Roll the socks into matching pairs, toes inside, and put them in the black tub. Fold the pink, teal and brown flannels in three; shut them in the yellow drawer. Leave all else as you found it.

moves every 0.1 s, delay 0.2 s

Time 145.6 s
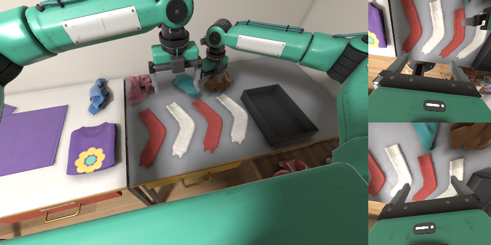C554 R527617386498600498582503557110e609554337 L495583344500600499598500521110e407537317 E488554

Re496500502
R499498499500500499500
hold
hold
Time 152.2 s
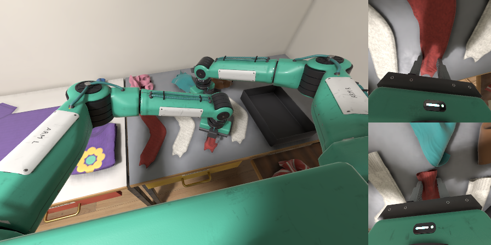C554 R521652388499600500581501558038e598570341 L530651337500600500595500468038e441575321 E488554

hold
hold
R500502498500500500495 L498502499500500501495
hold
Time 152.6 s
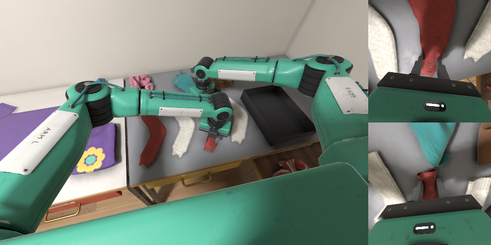C554 R521652388500600500581500558035e598569341 L530651337501600500595499468036e441575321 E488554

R500501499500500500497 L499501499500500501497
hold
hold
hold
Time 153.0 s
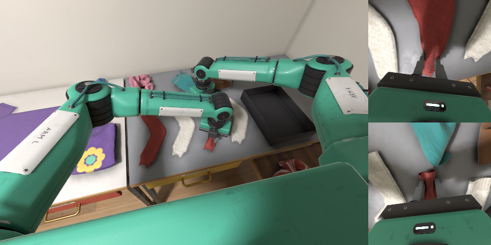C554 R521651388499600500581501559028e598570341 L530651337500600500595500468028e441575321 E488554

R500501499500500499495 L499502499500500500495
L499501499
L498501499500500500497
hold
L499501499
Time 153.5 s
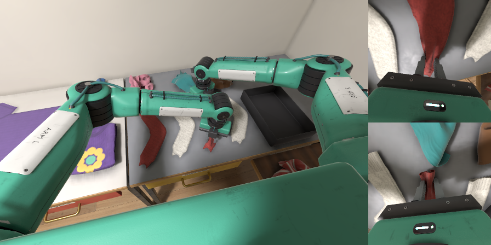C554 R521651388500600500581500559023e598570341 L530651337500600500595500468023e441575321 E488554

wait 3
L499501499501500500503
hold
hold
L499501499500500500497
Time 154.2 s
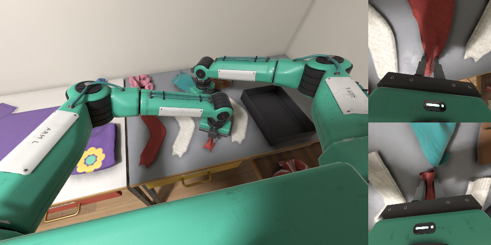C554 R521651388500600500581500559023e598570341 L530651337500600500595500468023e441575321 E488554

hold
hold
hold
hold
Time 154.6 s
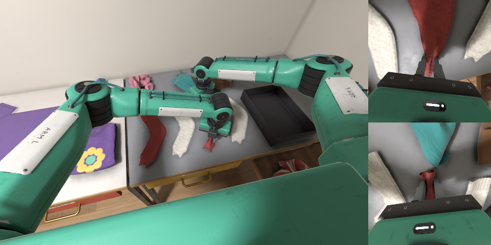C554 R521651388500600500581500559023e598570341 L530651337501600500595499468020e441575321 E488554

hold
L499501499500500501503
hold
hold
L500501499500500500497
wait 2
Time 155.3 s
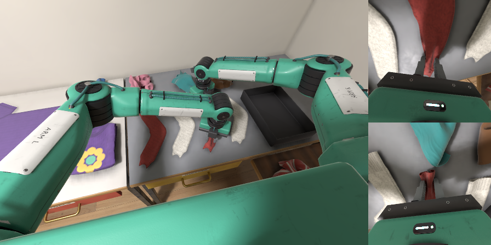C554 R521651388500600500581500559023e598570341 L530651337500600500595500468023e441575321 E488554

L499501499
hold
hold
L499501499500500500503
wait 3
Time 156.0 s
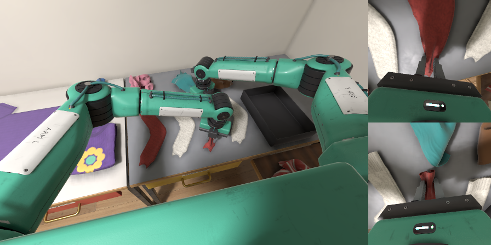C554 R521651388500600500581500559023e598570341 L530651337500600500595500468023e441575321 E488554

L499501499500500500497
L499501499500500500490
L499501499500500500505
L499501499500500500509
hold
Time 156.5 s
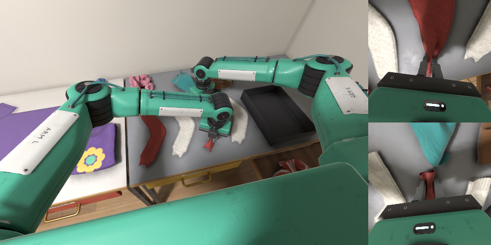C554 R521651388500600500581500559023e598570341 L530651337500600500595500468013e441575321 E488554

hold
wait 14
R500501498500500500495 L499501499500500500495
hold
R500501499500500500495 L499501499500500500495
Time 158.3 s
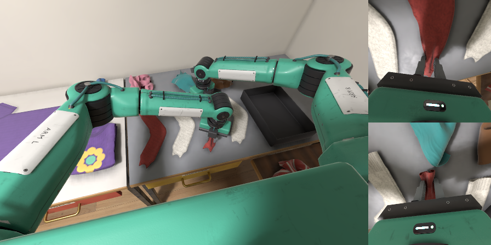C554 R521651388500600500581500559023e598570341 L530651337500600500595500468022e441575321 E488554

hold
hold
hold
R500501499501501499496 L499501499500500501496
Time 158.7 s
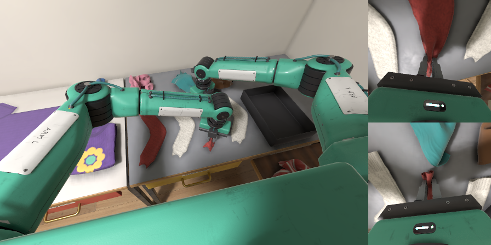C554 R521651388499600500581501559013e598570341 L530651337501600500595499468013e441575321 E488554

hold
R500501499500500500497 L499501499500500500497
hold
R499501498500500500505 L499501499500500500504
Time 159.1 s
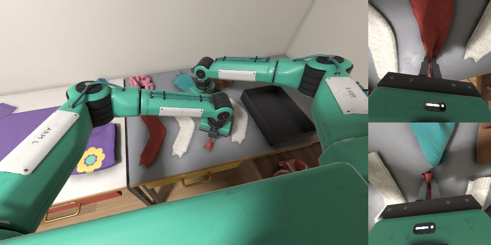C554 R521651388500600501581500558004e598569341 L530651337500600500595500468005e441575321 E488554

Re496498502
R500501499500500500497 L499501498500500500497
hold
L499501499
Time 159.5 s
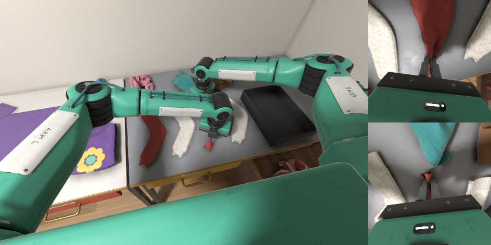C554 R521652388499600500581500558008e598569341 L530652337500600500595500468007e441575321 E488554

hold
hold
L499501499500500500505
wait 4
R499495498 L499495499
R498489498 L498489498e499491502
R498485499 L498485498
R498483499 L497484498
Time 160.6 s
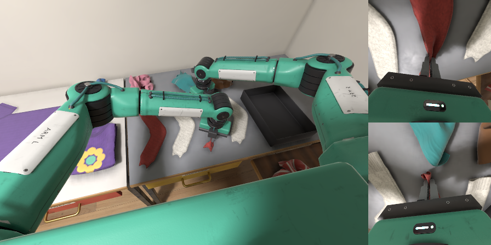C554 R521651387499600500581501558004e598569341 L530651337500600500595500468005e441575321 E488554

R498484498 L497484498
R498485498 L498485498
R498485499 L498485498
R498484499 L498485498
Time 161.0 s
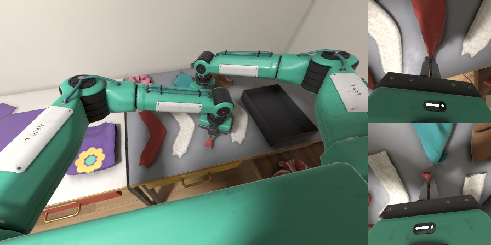C554 R520645387499600500581500558004e599566341 L529645336500600500595500468005e439571322 E488554

R498484498 L498485498
R497486498 L498486498
R498491499 L498490499
L499496499
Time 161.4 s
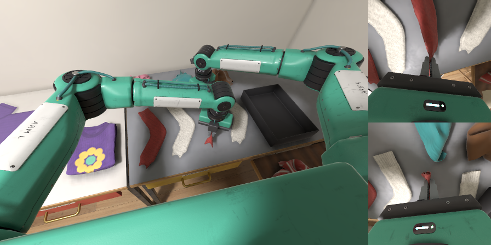C554 R520639387499600500581500558004e599563341 L529639336500600500595500468005e438568322 E488554

hold
hold
hold
hold
R487495496 L487496496
